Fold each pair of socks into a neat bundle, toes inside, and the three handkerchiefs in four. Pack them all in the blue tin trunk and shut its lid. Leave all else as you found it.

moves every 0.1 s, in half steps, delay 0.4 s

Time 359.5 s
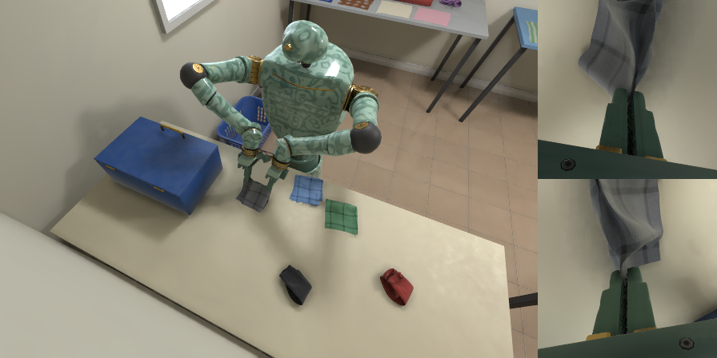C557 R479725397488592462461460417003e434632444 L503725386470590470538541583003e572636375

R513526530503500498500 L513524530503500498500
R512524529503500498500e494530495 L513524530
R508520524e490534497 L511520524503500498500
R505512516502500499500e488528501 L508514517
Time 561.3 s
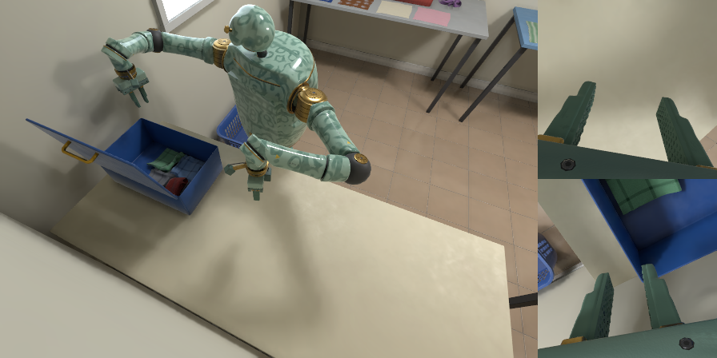C557 R369671456500600500435500424028e376640524 L492685359500600500508500600058e563643353

R500454500e508452501 L500454500e501456507
R501458502e508456501 L500458500e501458507
R500456500e508452501 L500456500e501454507
R503450500e508448501 L501452502e501450507
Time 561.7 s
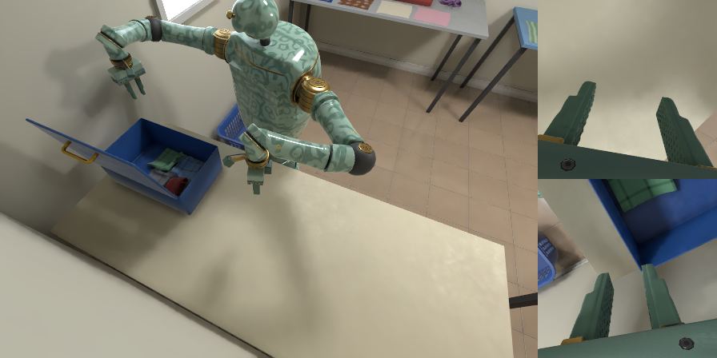C557 R369660456500600500436500424028e378628525 L493674359500600500508500600058e563634354

R501456502e508452501 L501456502e502456506
R500464500e506460501 L500464500e502462506
R500462500e507458499 L500460500e502460506
R500456500e507452499 L500456500e501454507
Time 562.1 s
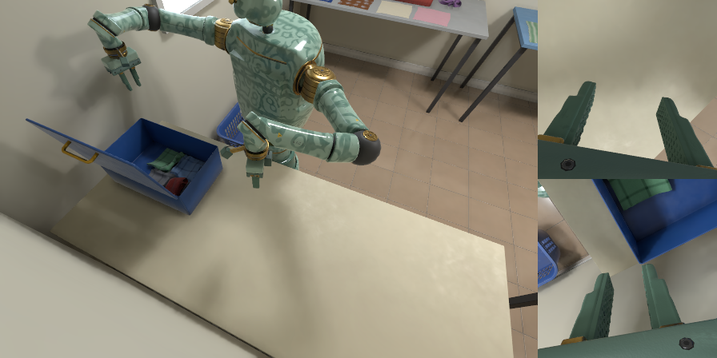C557 R370649456500600500436500424028e380615525 L493664359500600500508500600058e563621356

R501452502e507450499 L501454502e501452507
R501454502e507452499 L501456502e499452506
R500462500e506458501 L500462500e501460504
R499464498e504460499 L500464500e501462504
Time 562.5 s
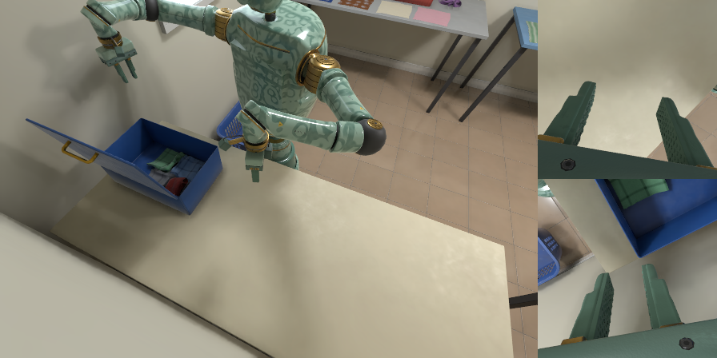C557 R369640456500600500435500424028e382605525 L492655359500600500508500600058e563612357

R500460500e504456499 L500458500e499456506
R500458500e506454501 L500458500e499454506
R500466500e506456501 L500466500e499458506
R500478500e503470500 L500478500e500470503
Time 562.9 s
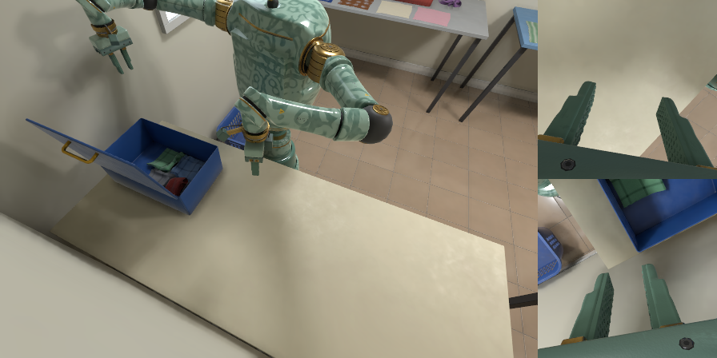C557 R369633456500600500435500424028e383598525 L492648359500600500508500600058e563605358

R500490500e502484499 L500490500e500486503
Re500498500
hold
hold
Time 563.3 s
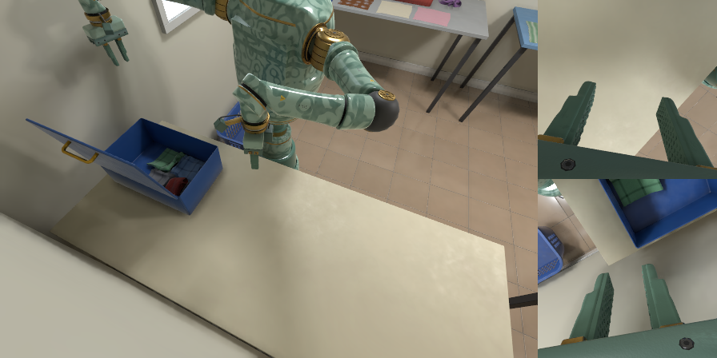C557 R369626456500600500435500424028e384589525 L492640359500600500508500600058e563596359

hold
hold
B501499507
B503498521
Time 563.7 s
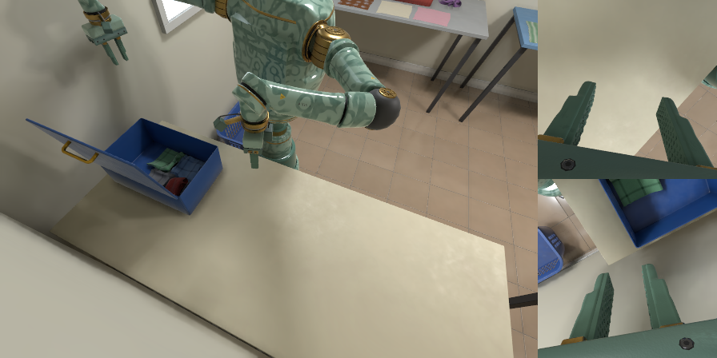C557 R369625456500600500436500424028e384587525 L492639359500600500508500600058e564594359

B506497539
B508496554
B509495564
B509495568
B509495566
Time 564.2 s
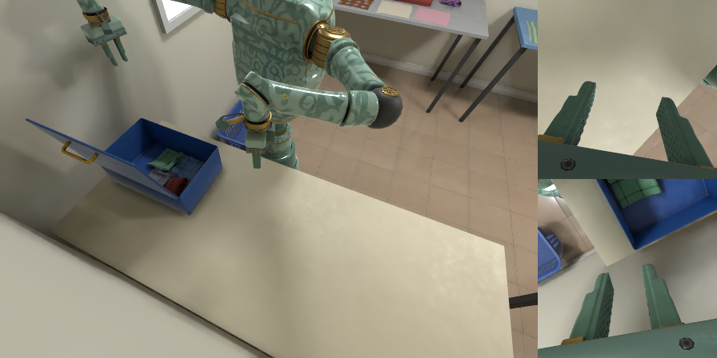C557 R369625453500600500437500422028e382587522 L495639359500600500506500600058e566594360

B509495559
B507496547
B504497531
B502499514
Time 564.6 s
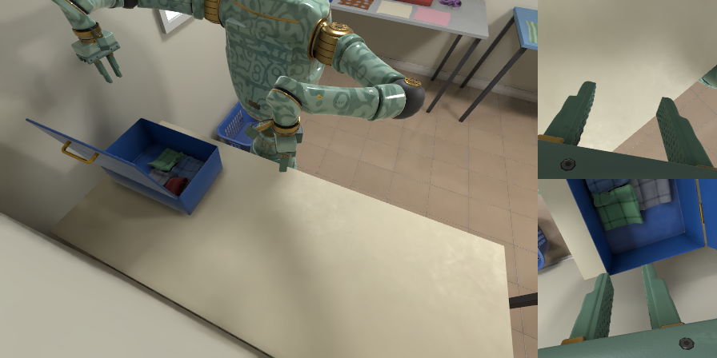C557 R374625423500600500454500411028e373587490 L516639356500600500486500599058e588594374

hold
hold
hold
hold
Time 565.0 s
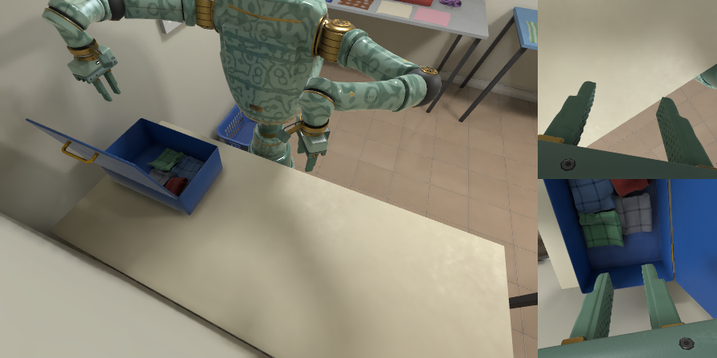C557 R379625407500600500465500406028e371587477 L528639357500600500474500597058e595594381

hold
hold
R496498482496502501505
R492496461491502505500
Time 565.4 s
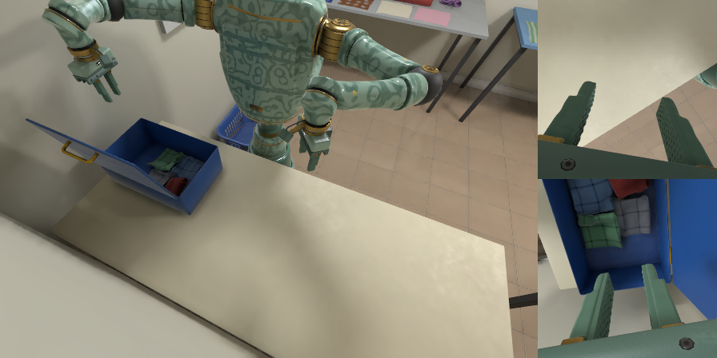C557 R380625406500600500465500406028e370587476 L529639357500600500474500597058e596594381

R488494439487504505500
R485492425482504506500
R480494422481506508500
R478494423479506509500
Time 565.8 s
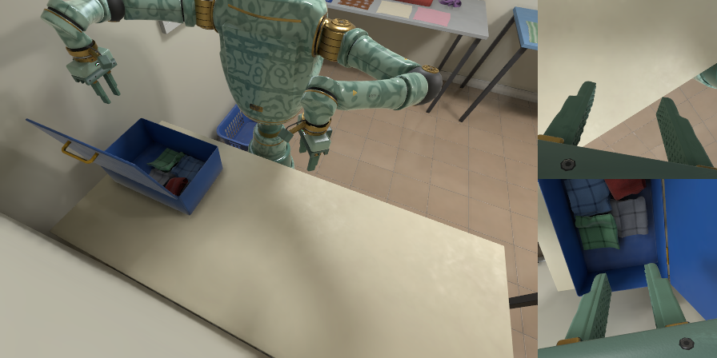C557 R379625404500600498465498406033e371587475 L529639357500600500474500597058e596594381

R478496426479506509500
R477496429479506509500
R477498432483504508500
R476498433485502507500
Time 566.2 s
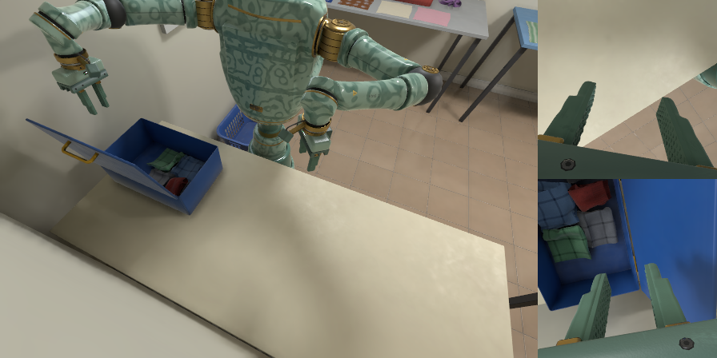C557 R375624389494599486462485409033e374589467 L529639357500600500474500597058e596594381

R474500434489502506500
R472502435491500505500
R474506441491500505500
R477510452492500503500
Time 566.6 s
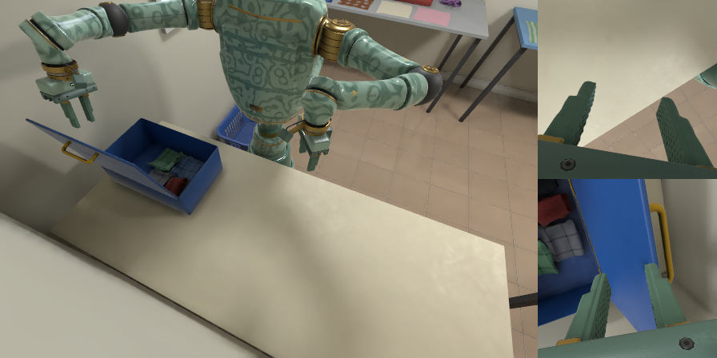C557 R370624374489596475460472413033e378591458 L529639357500600500474500597058e596594381

R481516466495500504500
R487524477
R493534485
R494538489502500499500
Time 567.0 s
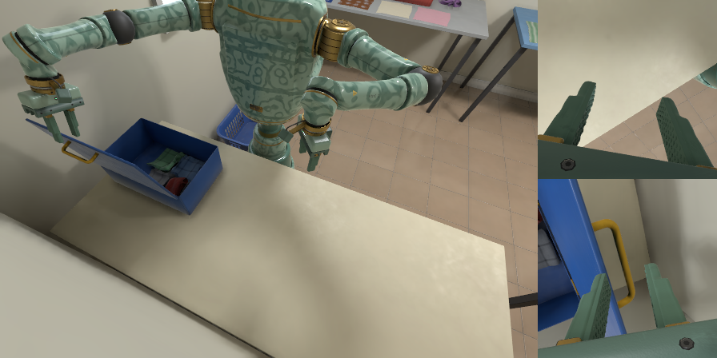C557 R365625361486594469460466415033e385592447 L529639357500600500474500597058e596594381

R495538491
R497532492503500500500
R497528492503500500500
R496524495504500499500
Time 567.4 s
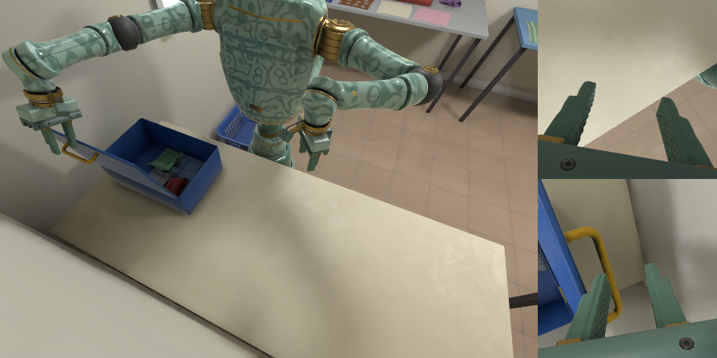C557 R362632356486594469461466415033e391594441 L529639357500600500474500597058e596594381

R499518496
R499512498502500499500
R499514498
hold
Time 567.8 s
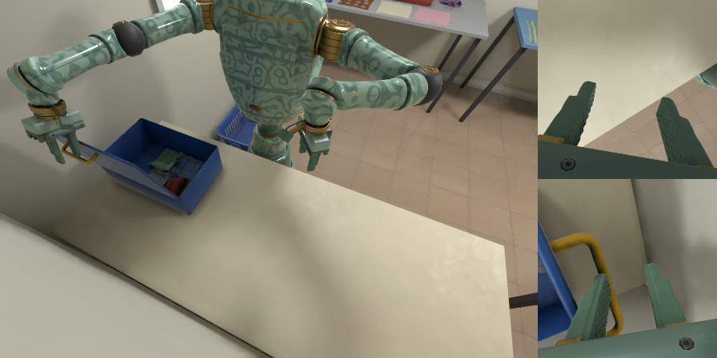C557 R361638354487595471460468414033e396595437 L529639357500600500474500597058e596594381

hold
R499508498
R499504498
R500500500
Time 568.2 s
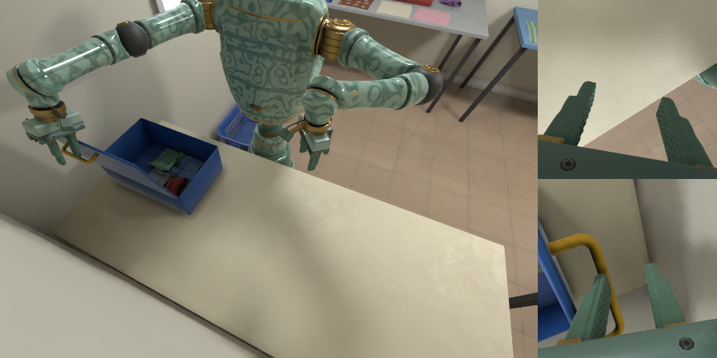C557 R361638354487595472460469414033e398595435 L529639357500600500474500597058e596594381

R502496503
R503496508502500499500
R505500513506500498500
R508504517509500495500
R509506518511500494500
